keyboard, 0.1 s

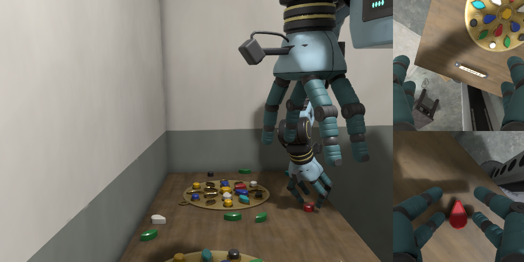R 311 340 908, 31 91 29, 68 0 -73, 36, tips 19 -26 131, 19 26 131, -19 26 131, -19 -26 131. L 137 85 421, 0 100 0, -33 0 94, 112, tips 19 66 131, 19 -66 131, -19 -66 131, -19 66 131. Base. Camera 374, -1 15 99, 100 4 0

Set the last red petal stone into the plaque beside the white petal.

R> f1
